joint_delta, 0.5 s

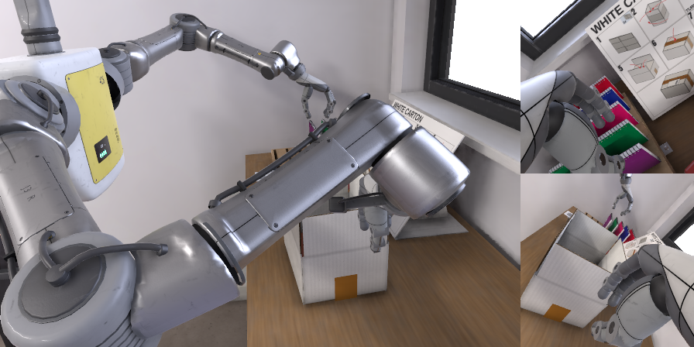R joints 40 65 -25 98 115 -72 -51, 618 -298 1023, 4 26 -97, 15 95 26, 29, tips 15 28 134, 25 74 135, 7 74 136, -11 74 131. L joints 82 86 -97 102 71 -37 46, 689 471 1028, -1 0 -100, -100 3 1, 45, tips 14 -20 134, 25 -81 135, 7 -82 135, -11 -82 131. Torso joints 751. Base. Camera 429 -822 1365, 3 92 -38, 99 -7 -9

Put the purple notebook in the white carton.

R500500500500500500499501t500500500i500500500m500500500r500500500 L474508502398630545325501t500500500i500500500m500501500r500500501 B500500500
